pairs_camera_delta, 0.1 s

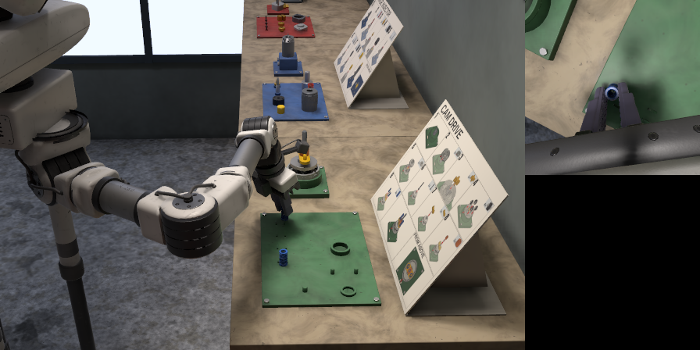R 49 74 1539, 25 72 64, 65 37 -67, 16. Base. Camera 1734, -1 -87 -49

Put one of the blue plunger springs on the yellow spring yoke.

position x=+0 y=-14 z=-8 grip=-6 | base forward=+0 left=+0 turn_left=+0.0
